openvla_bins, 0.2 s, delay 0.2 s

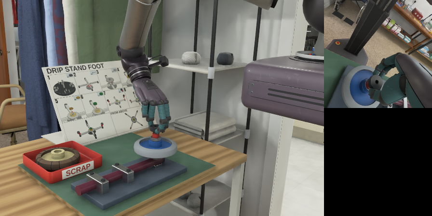R -17 52 940, -2 96 26, 58 22 -78, 28, tips 15 24 124, 24 67 125, 6 68 125, -10 43 56, -22 42 51. Camera 447, 3 -96 -26

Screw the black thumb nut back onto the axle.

128 128 128 129 67 111 81 128 119 130 128 134 129 128 134 129 128 128 128 128 128 128
